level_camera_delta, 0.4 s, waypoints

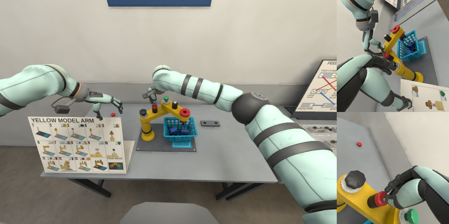R -76 371 455, 0 100 0, -48 0 88, 4, tips 13 31 104, 20 48 105, 5 48 105. L -235 325 323, 0 100 0, -83 0 -55, 64, tips 13 -1 104, 20 -78 106, 5 -78 106. Base. Head 2 40. Camera 632, 0 70 72, 100 0 0

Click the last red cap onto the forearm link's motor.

R500454500500500500534t500482500i500518500m500518500 L500500500500500500501t500500500i500500500m500499500 B500500500
